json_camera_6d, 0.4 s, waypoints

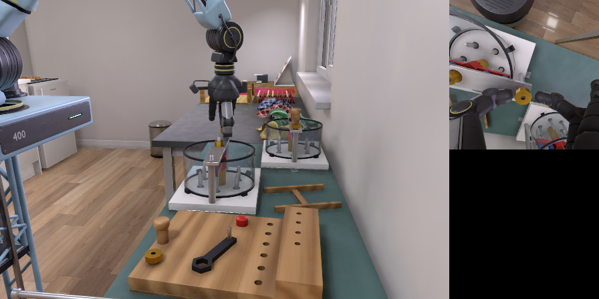R 1 -53 1081, 1 93 36, -11 -36 93, 39, tips 0 -33 158, 30 124 157, 0 30 160, -30 125 156. Camera 406, -1 -96 -29
{"arm": {"position": [0.001, -0.053, 1.081], "rotation": [-0.993, 0.046, -0.105, -0.115, -0.356, 0.927], "gripper": 0.039, "thumb": [0.000, -0.033, 0.158], "index": [0.030, 0.124, 0.157], "middle": [0.000, 0.030, 0.160], "ring": [-0.030, 0.125, 0.156]}}

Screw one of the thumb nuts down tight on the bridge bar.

{"arm": {"position": [0.000, -0.053, 1.080], "rotation": [-0.598, 0.242, -0.764, -0.800, -0.233, 0.553], "gripper": 0.038, "thumb": [0.000, -0.031, 0.158], "index": [0.030, 0.124, 0.157], "middle": [0.000, 0.029, 0.160], "ring": [-0.030, 0.125, 0.157]}}
